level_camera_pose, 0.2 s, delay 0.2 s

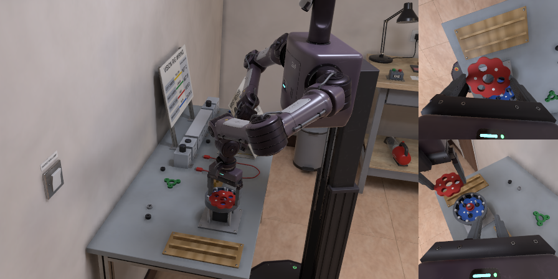R 80 872 1456, -44 74 -50, -75 0 66, 28. L 80 897 1259, 0 100 0, -83 0 55, 101. Base. Camera 1069, 1 47 88, 100 -3 0
R520718614456574450425500566028 L520724565500600500417500555101 B500500500

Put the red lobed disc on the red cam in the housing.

R520729638447576462442500582028 L520722583500600500405500530091
